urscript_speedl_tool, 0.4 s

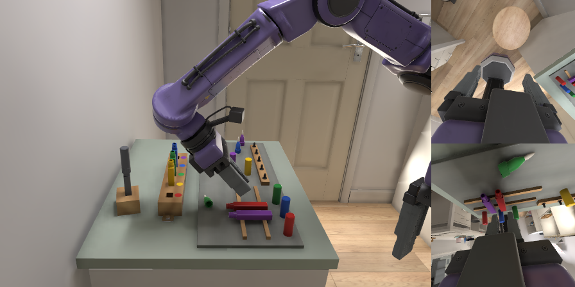R 63 345 583, 64 77 2, -3 0 100, 21. L 257 256 260, 0 100 0, -58 0 82, 94. Camera 421, 1 40 92, 100 -3 0

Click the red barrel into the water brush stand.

speedl(in_tool([0.044, -0.002, 0.052, 0.00, 0.00, 0.00]), a=5) # right
rq_move(199) # right
speedl(in_tool([0.000, 0.000, 0.000, 0.00, 0.00, 0.00]), a=5) # left
rq_move(0) # left
